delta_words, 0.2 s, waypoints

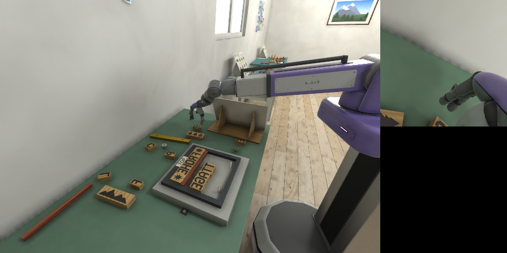R 32 453 907, 0 100 -1, -65 1 76, 68, tips 15 6 122, 24 89 123, 7 89 123, -9 31 78, -18 32 70. Base. Camera 536, 0 48 88, 100 1 0

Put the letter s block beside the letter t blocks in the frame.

R left 4 down 10 away 30 tipaway 1 cw 2 open 1t500500500i500500500m500500500r500500499l501500500 B499500500
